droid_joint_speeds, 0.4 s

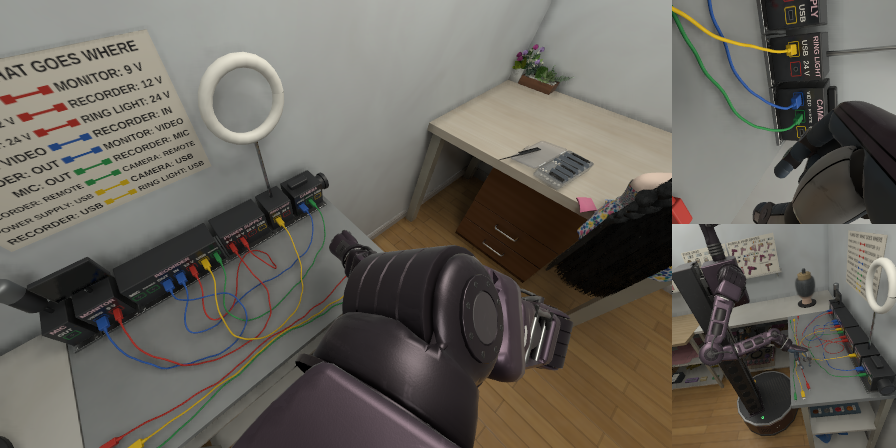R joints -46 28 16 131 -17 -58 16, 247 -407 106, -3 -62 -78, 99 -10 5, 12, tips 13 22 105, 13 57 105, 5 36 62, -8 33 56, -18 32 50. Torso joints 734. Base. Head -59 52. Camera 86 -67 698, 31 -53 -79, -86 -51 0

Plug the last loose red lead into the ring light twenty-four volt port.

[-0.06, -0.05, 0.06, 0.00, -0.02, -0.01, 0.00, 0.85, 0.000, 0.000, 0.000, 0.000, 0.000, 0.000, 0.000, 0.000, 0.000, 0.000, 0.000, 0.000, 0.000, 0.000, 0.000, -0.001, 0.000, 0.000, 0.000, 0.00, 0.00]
